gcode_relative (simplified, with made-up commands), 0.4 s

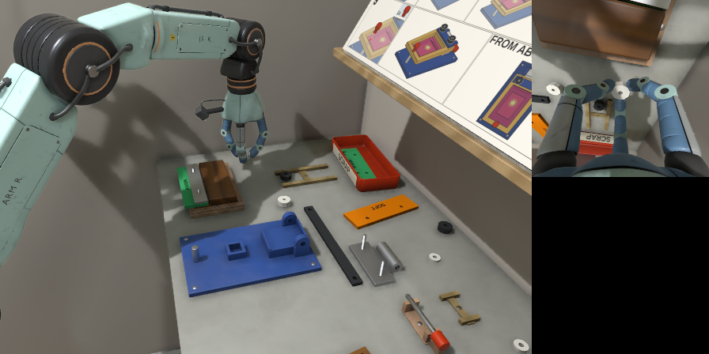R 549 176 61, 0 0 -100, 60 80 0, 20, tips 0 -17 146, 16 10 146, -16 9 146. Base. Camera 145 -558 523, 45 72 -53, 85 -53 0

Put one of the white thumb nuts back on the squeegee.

G91 G1 X-34.1 Y12.9 Z8.2 A0.0 B0.7 C42.7 S5.4
